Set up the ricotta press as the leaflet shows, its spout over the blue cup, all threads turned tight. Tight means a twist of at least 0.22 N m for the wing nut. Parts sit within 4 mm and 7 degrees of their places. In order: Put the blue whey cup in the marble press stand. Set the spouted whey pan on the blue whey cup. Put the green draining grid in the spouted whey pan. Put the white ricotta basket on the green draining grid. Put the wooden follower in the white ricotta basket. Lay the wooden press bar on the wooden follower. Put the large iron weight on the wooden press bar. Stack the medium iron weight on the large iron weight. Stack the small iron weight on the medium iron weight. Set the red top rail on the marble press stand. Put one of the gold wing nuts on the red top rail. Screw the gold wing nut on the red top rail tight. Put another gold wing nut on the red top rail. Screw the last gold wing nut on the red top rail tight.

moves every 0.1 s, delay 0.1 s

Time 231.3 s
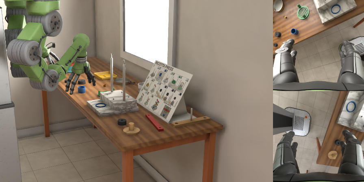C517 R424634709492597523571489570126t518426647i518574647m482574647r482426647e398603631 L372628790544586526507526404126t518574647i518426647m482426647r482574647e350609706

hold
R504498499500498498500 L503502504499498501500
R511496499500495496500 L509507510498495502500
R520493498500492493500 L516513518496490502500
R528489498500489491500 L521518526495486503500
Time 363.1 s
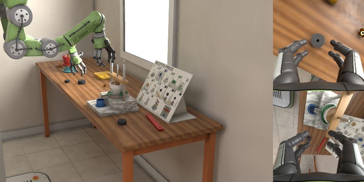C517 R454614764519598508567481572052t519466646i518534646m482533646r482467646e380586727 L389670917519594527582500443062t518539647i518461647m482461646r482539646e332604837

R517491468496483494500 L500499500
R518489467494483494500
R519487464493482495500
R519486462493482495500e512497492 Le501499501
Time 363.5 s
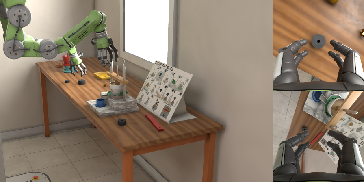C517 R461610751526596508545480587052t519466646i518534646m482533646r482467646e381587723 L389671918520594528582500442062t518539647i518461647m482461646r482539646e332604838

R517486460492483496500e512496491
R514486459492483496500e510496490 Le500502500
R511487457491483496500e507494489
R509489456491483497500e505495488
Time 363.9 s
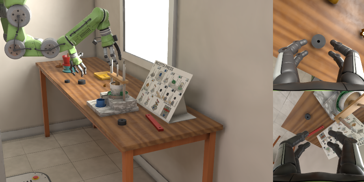C517 R469605735530595506520488597052t519466646i518534646m482533646r482467646e385585718 L389671918520594528582500442062t518539647i518461647m482461646r482539646e332603838

R508488458491484497500e506495488
R506490461492485498500e506497489
R504492468493488498500e504497491
R502494478495492499500e503498494
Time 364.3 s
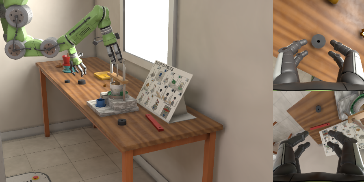C517 R472600718533594502496500600052t519466646i518534646m482533646r482467646e387583713 L389671918520594528582500442062t518539647i518461647m482461646r482539646e332604838

R500497488e503500497
R499499496499499500500e502501499
Re501501500
R499499500
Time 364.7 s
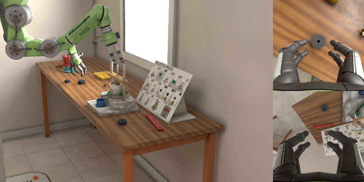C517 R473599712533594500489504599052t519466646i518534646m482533646r482467646e388583711 L389671918520594528582500442062t518539647i518461647m482461646r482539646e332604838

hold
L499500500
L500507502
L502515504
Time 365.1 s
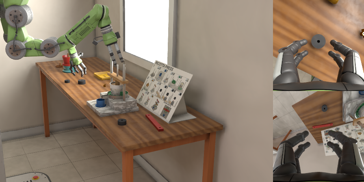C517 R473599712533594500489504599052t519466646i518534646m482533646r482467646e388583712 L389671918520594528582500442062t518539647i518461647m482461646r482539646e332604838

L504521506
L505524507
L504523505
L502520502
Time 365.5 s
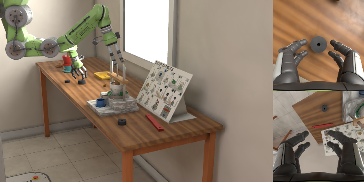C517 R473599712533594500489504599052t519466646i518534646m482533646r482467646e388583712 L390680921519594527582500442062t518539647i518461647m482461646r482539646e335603842

L500515500
L499510499
L499504499
hold
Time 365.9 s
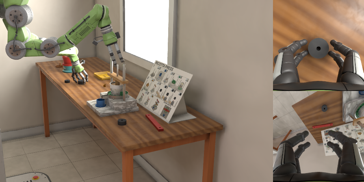C517 R473599712533594500489504599052t519466646i518534646m482533646r482467646e388583712 L391687921520594528582500442062t518539647i518461647m482461646r482539646e337603844

L499501499
Lt500497500i500503500m500503500r500497500
Lt500495500i500505500m500505500r500495500
Lt500495500i500505500
Lt500495500i500505500m500505500r500495500
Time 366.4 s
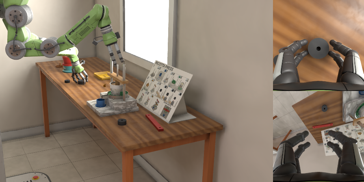C517 R473599712533594500489504599052t519466646i518534646m482533646r482467646e388583712 L391687921520594528582500442057t518537647i518464647m482462646r482537646e337603844

Lt500495500i500505500m500505501r500495501
Lt500495500i500505500
Lt500495500i500505500m500505500r500495500
Lt500499500i500501500m500505500r500495500
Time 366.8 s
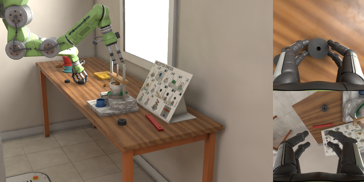C517 R473599712533594500489504599052t519466646i518534646m482533646r482467646e388583712 L391687921520594528582500442045t518530647i518470647m482466647r482533647e337603844

Lm500505500r500495500
L498501499m500505500r500495500
Lm500505500r500499500
Lt500495499i500506499m500505499r500494499
Lt500486496i500519495m500518495r500481495
Lt500478493i500530489m500529490r500469489
Lt500476492i500533487m500533488r500466487
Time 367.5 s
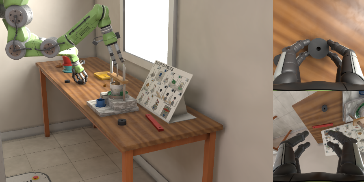C517 R473599712533594500489504599052t519466646i518534646m482533646r482467646e388583712 L391687921520594528582500442042t519529647i518471647m482471646r482529646e337603844

Lt500477492m500532488
Lr500468488
hold
hold
L499491499
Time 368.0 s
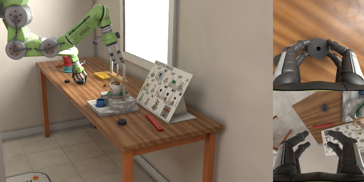C517 R473599712533594500489504599052t519466646i518534646m482533646r482467646e388583712 L391687921520594528582500442040t519527646i518472646m482472646r482528646e337603844

L499482498
L501474498
L503470493501502499500
L506471483501504500500
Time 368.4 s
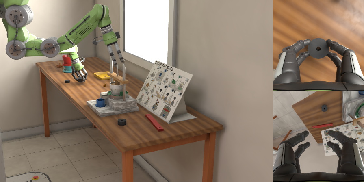C517 R473599712533594500489504599052t519466646i518534646m482533646r482467646e388583712 L391681921520594528582500442039t519527646i518472646m482472646r482528646e335603842

L510474474500505500500
L514475464500507500500
L517475458500509500500
L518475454499510500500
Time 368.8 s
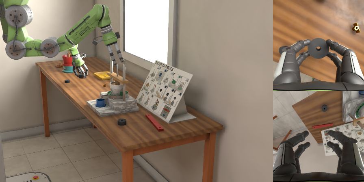C517 R473599712533594500489504599052t519466646i518534646m482533646r482467646e388583712 L396671909522594526576500435039t519527646i518472646m482472646r482528646e333604834

L518475453499511500500
L518474452500510500500
L518475452500510500500
L519475453500509500500
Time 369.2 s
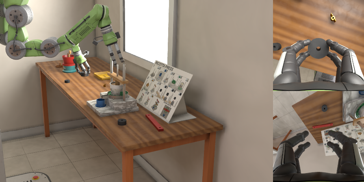C517 R473599712533594500489504599052t519466646i518534646m482533646r482467646e388583712 L403662889525594523566501425039t519527646i518472646m482472646r482528646e331605824

L519476453499509499500
L519475452499508499500
L518475452499508500500
L519475452500507500500
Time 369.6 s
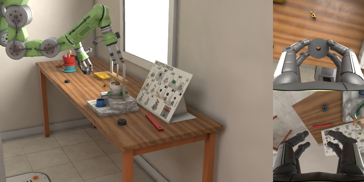C517 R473599712533594500489504599052t519466646i518534646m482533646r482467646e388583712 L411653870528594520557501418039t519527646i518472646m482472646r482528646e329604816

L519476453500507499500
L519476453499507499500
L519476453499507500500
L520475453499507500500
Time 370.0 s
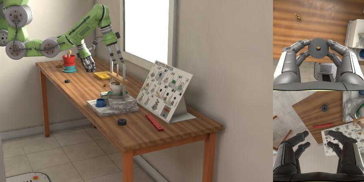C517 R473599712533594500489504599052t519466646i518534646m482533646r482467646e388583712 L419644851530594517549500413039t519527646i518472646m482472646r482528646e330602811

L520475452499507500500
L519476452499508500500
L519476453500508500500
L519476453500509500500t499478492i501533487m501531488r501469488
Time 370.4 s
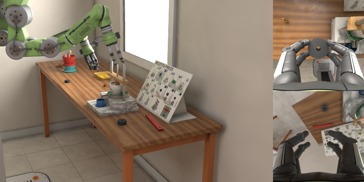C517 R473599712533594500489504599052t519466646i518534646m482533646r482467646e388583712 L427635831531594514539501408039t519527646i518472646m482472646r482528646e334597807

L519476454499511499500i501532487m501531488r501469488
L519477454499512500500i501532487m501531488r501469488
L519477454499512500500i501532487m501531488r501469488
L519476454499513500500i501532487m501531488r501468488
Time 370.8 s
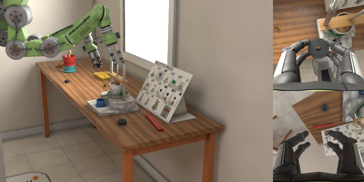C517 R473599712533594500489504599052t519466646i518534646m482533646r482467646e388583712 L436626811532594509525501403039t519527646i518472646m482472646r482528646e341592802

L519477455499514499500i501532487m501531488r501468488
L520478457500514499500i501532487m501531488r501468488
L521481460500513499500i501532487m502531488r502469488
L522485470499511499500i502532487m502531488r502469488
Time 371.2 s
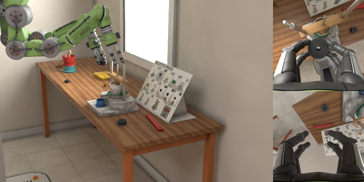C517 R473599711533594500489504599052t519466646i518534646m482533646r482467646e388583712 L445618793533594502505501400039t519527646i518472646m482472646r482528646e350585797

L521491481499508499500i502532487m502531488r502468488
L517497494i502532487m502531488r502468488
L513500501500502499500i502532487m502531488r502468488
L507501504i502532487m502531488r502469488
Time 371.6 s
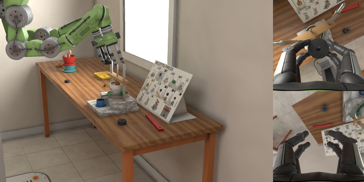C517 R473599711533594500489504599052t519466646i518534646m482533646r482467646e388583712 L454616785533594499496500400039t519527646i518472646m482472646r482528646e358580794

L502499503i502532487m502531488r502469488
L499499502i502532487m502531488r502468488
Li502532487m502531488r502468488e504513500
L498498501i502532487m502531488r502468488
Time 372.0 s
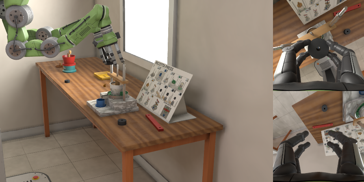C517 R473599712533594500489504599052t519466646i518534646m482533646r482467646e388583712 L455616786534594499495500400039t519527646i518472646m482472646r482528646e360580794

Li502532487m502531488r502469488
Li502532487m502531488r502469488e502506501
Li502532487m502531488r502468488
Li502532487m502531488r502468488
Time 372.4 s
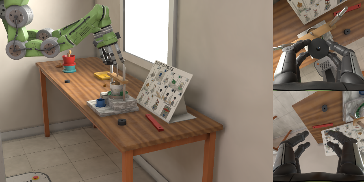C517 R473599711533594500489504599052t519466646i518534646m482533646r482467646e388583712 L455617786534594499495500400039t519527646i518472646m482472646r482528646e361582794

Li502532487m502531488r502468488
Li502532487m502531488r502469488
Li502532487m502531488r502469488
Li502532487m502531488r502468488
L497497501i502532487m502531488r502468488
Li502532487m502531488r502468488
Li502532487m502531488r502469488
Li502532487m502531488r502469488
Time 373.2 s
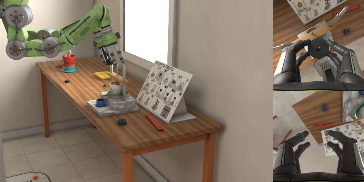C517 R473599712533594500489504599052t519466646i518534646m482533646r482467646e388583712 L455616786534594499495500400039t519527646i518472646m482472646r482528646e361582794

Li502532487m502531488r502468488
L503498502i502532487m502531488r502468488
L511499507i502532487m502531488r502468488
L518499511i502532487m502531488r502469488
L522499512499500500500i502532487m502531488r502469487
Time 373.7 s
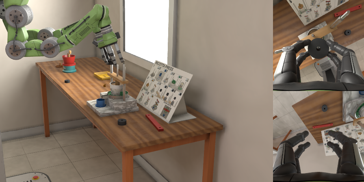C517 R473599711533594500489504599052t519466646i518534646m482533646r482467646e388583712 L459617788534594499495500400039t519527646i518472646m482472646r482528646e363581795

L520500510i503532487m503531488r503468487
L514502508500500500500i503532487m503531488r503468488
L507505505t498477492i503532487m503531488r503469488
L501507502i503532487m503531488r503469488
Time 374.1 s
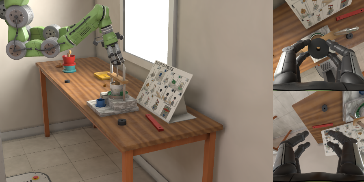C517 R474599712533594500489504599052t519466646i518534646m482533646r482467646e388583712 L467618792533595498495500400039t519527646i518472646m482472646r482528646e370577796

L498512500i503532487m503531488r503469488
L498519500i503532487m503532488r503469488
L498525501i503532487m503532488r503469488
L498529501i503532487m503532488r503469488
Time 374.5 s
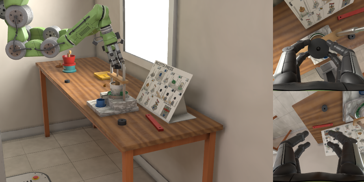C517 R473599711533594500489504599052t519466646i518534646m482533646r482467646e388583712 L467625792533594498495500400039t518527646i518472646m482472646r482528646e370579797

L498526501i503532488m503532488r503469488
L497518500i503532488m503532488r503469488
L497509500i503532487m503532488r503469488
L497507500i503532487m503532488r503469488
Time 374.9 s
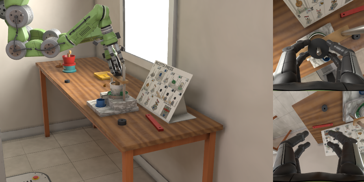C517 R473599712533594500489504599052t519466646i518534646m482533646r482467646e388583712 L467636792533594498495500400039t518527646i518472646m482472646r482528646e369583797

L498504500i503532488m503532488r503469488
Li503532488m503532488r503469488
Li503532487m503532488r503469488
Li503532487m503532488r503469488
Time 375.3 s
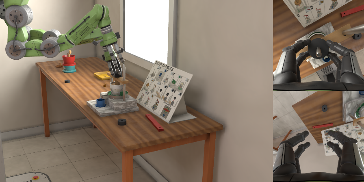C517 R473599711533594500489504599052t519466646i518534646m482533646r482467646e388583712 L467637792533594498495500400039t518527646i518472646m482472646r482528646e369584797

Li503532487m503532488r503469488
L498500500t500488497i501517496m501517496r501483496
Lt499500500i500501500m500501500r500499500
Lt500501500i500499500m500499500r500501500
Lt500501500i500499500m500499500r500501500
Lt500501500i500499500m500499500r500502500
Lt500502500i500499500m500498500r500502500
Lt500509500i500493500m500492500r500508500
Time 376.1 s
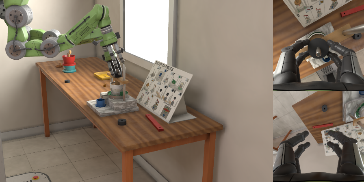C517 R473599711533594500489504599052t519466646i518534646m482533646r482467646e388583712 L467637792533594498495500400045t518530647i518469647m482469646r482530646e369584797

Lt500508500i500492500m500490500
Lt500505500m500490500
L499500501i500498500m500492500
hold
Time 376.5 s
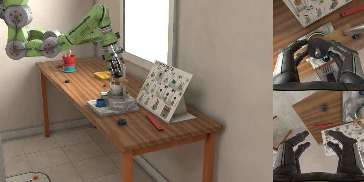C517 R473599711533594500489504599052t519466646i518534646m482533646r482467646e388583712 L467638792533594498495500400060t518538647i518462647m482462646r482537646e369584797

hold
Lm500498501
Lm500499501
hold
R499503501499496500500 L498495501m500500501
R499509502497490500500 L498485501
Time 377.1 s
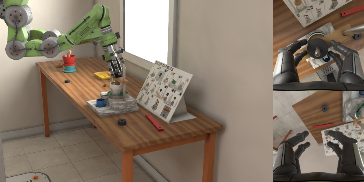C517 R473599711533594500489504599052t519466646i518534646m482533646r482467646e388583712 L467638792533594498495500400060t518538647i518462647m482459646r482538646e369584797

R499517503494483500500e499503500 L495479499m500502500e500498500
R499524503492477500500e497501501 L490481495m500504500e496502498
R499529503490472500500e494516501 L480487491e497501498
R499530504489469499500e499514501 L471491486e479511495
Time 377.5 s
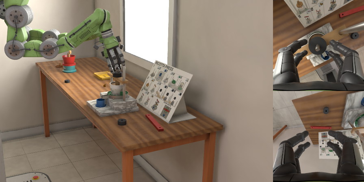C517 R474606712532595500467511594052t519466646i518534646m482533646r482467646e386584712 L465632791533594498495500400060t518538647i518462647m482460647r482538646e368584796

R499531504489468499500e494517501 L463495485500499500500e485510497
R499530504489468499500e496508501 L460495488499498500500e470516496
R499532504489468499500e492512501 L461493496499496500500t500495500i500505500m500505499r500495500
R499531504489468499500e492512501 L464492508499494500500
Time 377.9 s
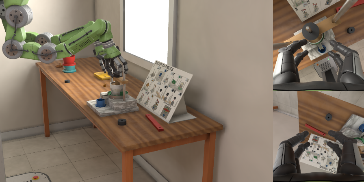C517 R474619714532595500429524567052t519466646i518534646m482533646r482467646e383590712 L452628786534594498496500400060t518538647i518462647m482462647r482538646e357590794

R498530504489468500500e494512501 L470489523498491501500t500495500i500505500m500505500r500495500
R499528504489468500500 L473487536497488501500t500495500i500505500m500505500r500495500
R499528504489468499500 L475486545497485500500i500505500m500505500r500495500
R499527504490468499500 L477485548497485500500t500494499i500509499m500509499r500491499
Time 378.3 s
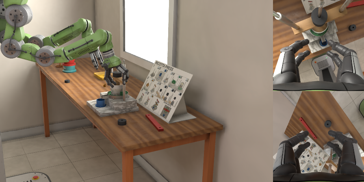C517 R474632715532595500408531523052t519466646i518534646m482533646r482467646e380595713 L439624794534594500509497400049t518532647i518467647m482468647r482532646e346593797

R498526503490468500500 L477484550497484500500t500499500i500502500m500502500r500499500
R498525503489468500500 L477484550498484501500r500501500
R498525504489467500500 L477484550498484501500e491495513
R499524504490467500500 L478484550499484501500e494496513
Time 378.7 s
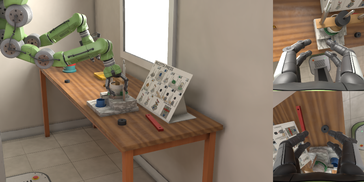C517 R474643717531595501408531475052t519466646i518534646m482533646r482467646e379598713 L430618813535594504530492405041t518529647i518472647m482472646r482528646e339591803

R499524503490468500500 L478484550499484501500e496495513
R498523503490468500500 L478484550499484501500
R497523504490468500500 L477484549499484500500
R498522504490468500500 L477484549500484500500
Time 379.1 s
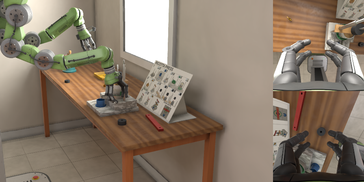C517 R474654718530595501431523432052t519466646i518534646m482533646r482467646e378599713 L421611834533594509551490414042t518529647i518471647m482472646r482529646e336589809

R498522504490468500500 L477484548500484500500
R498521503491467500500 L478484548500484500500e502495516
R498520503491469500500e502502501 L479484547500485499500e504497517
R499519503492471500500 L480485544500486499500e503495517
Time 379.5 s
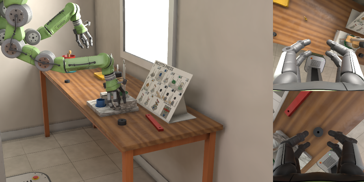C517 R474664720529596502470511405052t519466646i518534646m482533646r482467646e379601713 L412605854530594515569489428042t518529647i518471647m482471646r482529646e334586815

R499514503494476500500 L482487537500488499500
R498511501496484500500 L486492527500491500500
R499505500497491499500 L491494517501494500500
R499502500499496499500
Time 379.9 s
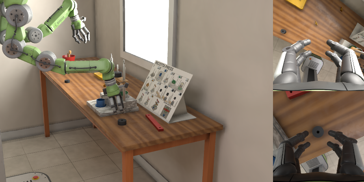C517 R473670721527596502504501400052t519466646i518534646m482533646r482467646e380601714 L405600870529594519580488441042t518529647i518471647m482471646r482529646e335583821

R499500500500498500500
L499499499
hold
hold
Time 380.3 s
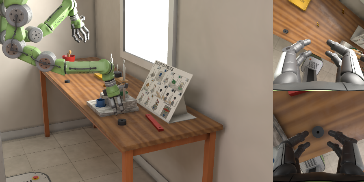C517 R473671721528596502508500400052t519466646i518534646m482533646r482467646e380602714 L405599872528594520581488443042t518529647i518471647m482471646r482529646e335583821

hold
hold
R499499500 L499499499
hold
L500500499
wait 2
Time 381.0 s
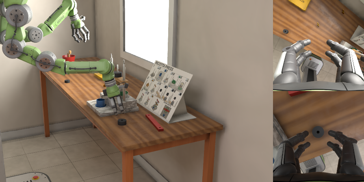C517 R473671721528596502508500400052t519466646i518534646m482533646r482467646e380602714 L405599872528594521581488443042t518529647i518471647m482471646r482529646e335583821

R502507501
R504515501
R506523502
R507525502
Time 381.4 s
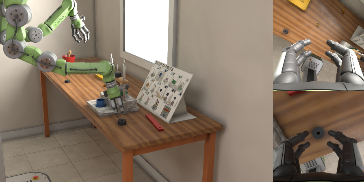C517 R474674721527596502508500400052t519466646i518534646m482533646r482467646e381602714 L405600872528594521581488443042t518529647i518471647m482471646r482529646e335583821

R505524501
R502520500
R499515499
R499510500
